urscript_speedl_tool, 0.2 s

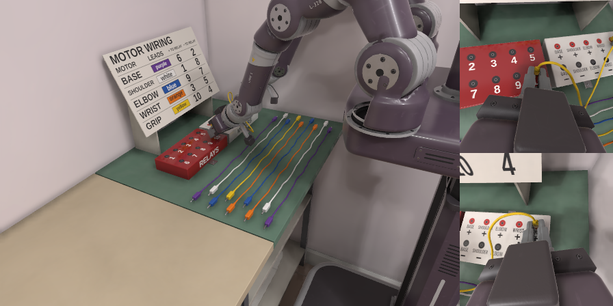R 1 504 1185, -70 68 21, 29 0 96, 11. L -73 504 946, -47 67 57, 77 0 64, 11. Base. Camera 565, -2 53 85, 100 4 0

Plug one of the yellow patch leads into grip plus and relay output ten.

speedl(in_tool([0.006, 0.002, -0.008, 0.00, 0.00, 0.00]), a=5) # right
rq_move(254) # right
speedl(in_tool([0.006, -0.001, 0.000, 0.00, 0.00, 0.00]), a=5) # left
rq_move(255) # left
set_base([0.000, 0.000, 0.00])
